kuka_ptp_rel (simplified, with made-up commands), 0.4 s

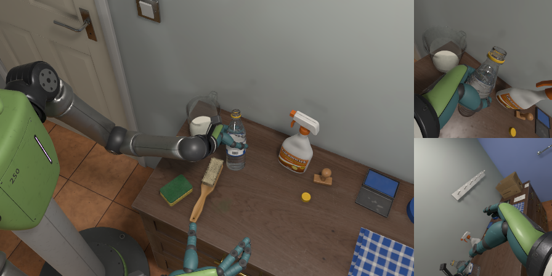R joints 35 13 2 115 56 -67 62, 587 -119 1249, 22 97 -14, 97 -20 12, 96, tips 15 -12 123, 21 106 124, 4 106 125, -13 107 122, -28 104 102. L joints 24 8 -15 102 -35 -97 141, 618 303 970, 85 14 -51, 34 -89 32, 38, tips 16 -20 124, 20 -71 124, 4 -75 125, -13 -80 122, -29 -78 109. Camera 595 -401 2049, -7 54 -84, 99 14 1

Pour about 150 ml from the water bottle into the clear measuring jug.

R: PTP_REL {A1 0.03, A2 -0.04, A3 -0.07, A4 0.02, A5 -0.09, A6 -0.01, A7 0.05}
L: PTP_REL {A1 -6.45, A2 -0.02, A3 2.44, A4 14.13, A5 13.16, A6 -0.94, A7 -1.84}
L: GRIP(23.2)
